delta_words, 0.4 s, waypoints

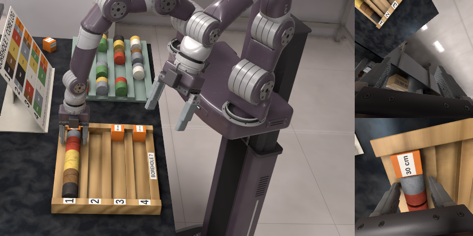R -194 1188 1474, 0 100 -1, 99 0 10, 61. L 72 786 1101, -28 92 -28, 70 0 -71, 94. Base. Camera 2080, 7 58 81, 99 -13 0

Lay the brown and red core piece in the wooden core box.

R right 5 up 50 away 28 cw 4 L right 0 tipaway 0 B500500500
